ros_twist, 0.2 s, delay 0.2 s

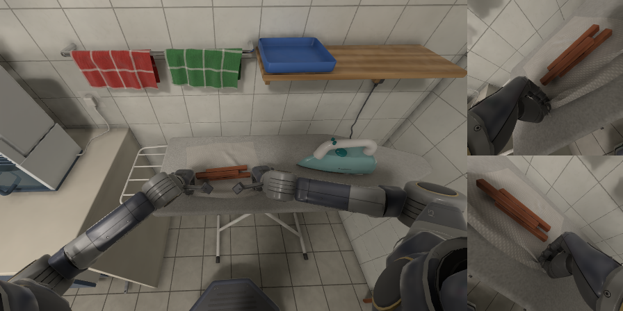R 449 -114 894, 1 0 -100, 100 7 1, 0, tips 14 46 121, 21 50 125, 4 52 125, -12 47 122, -28 49 110. L 450 126 895, 0 0 -100, -100 7 0, 0, tips 17 -45 122, 18 -57 126, 4 -50 123, -13 -48 122, -28 -50 109. Base. Camera 108 -6 1494, 64 -4 -77, -7 -100 0

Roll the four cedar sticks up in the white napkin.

right_twist: {linear: {x: 0.012, y: -0.001, z: 0.030}, angular: {x: -0.04, y: 0.11, z: 0.00}}
right_gripper: {position: 0.000}
right_thumb: {thumb_x: 0.000, thumb_y: 0.000, thumb_z: 0.000}
right_index: {index_x: 0.000, index_y: 0.000, index_z: 0.000}
right_middle: {middle_x: 0.000, middle_y: 0.000, middle_z: 0.000}
right_ring: {ring_x: 0.000, ring_y: 0.000, ring_z: 0.000}
right_little: {little_x: 0.000, little_y: 0.000, little_z: 0.000}
left_twist: {linear: {x: 0.007, y: 0.006, z: 0.036}, angular: {x: 0.04, y: 0.10, z: -0.02}}
left_gripper: {position: 0.000}
left_thumb: {thumb_x: 0.000, thumb_y: 0.000, thumb_z: 0.000}
left_index: {index_x: 0.000, index_y: 0.000, index_z: 0.000}
left_middle: {middle_x: 0.000, middle_y: 0.000, middle_z: 0.000}
left_ring: {ring_x: 0.000, ring_y: 0.000, ring_z: 0.000}
left_little: {little_x: 0.000, little_y: 0.000, little_z: 0.000}
cmd_vel: {linear: {x: 0.000, y: 0.000}, angular: {z: 0.00}}
